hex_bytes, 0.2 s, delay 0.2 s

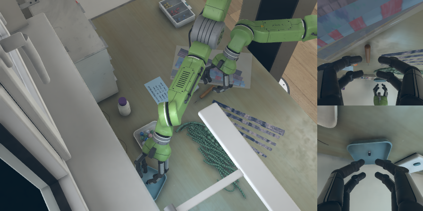R -88 1193 375, -32 78 -54, 86 0 -51, 23, tips 18 -20 147, 18 19 146, -18 19 147, -18 -19 147. L 156 1218 742, -42 82 -40, 69 0 -73, 32, tips 18 24 131, 18 -25 131, -18 -22 131, -18 22 131. Camera 1259, -4 88 48, 100 4 0

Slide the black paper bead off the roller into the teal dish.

7F38096CE8008008009B48008008008008008008008008008008008007F891A705800800800A1A800800800800800800800800800800800800
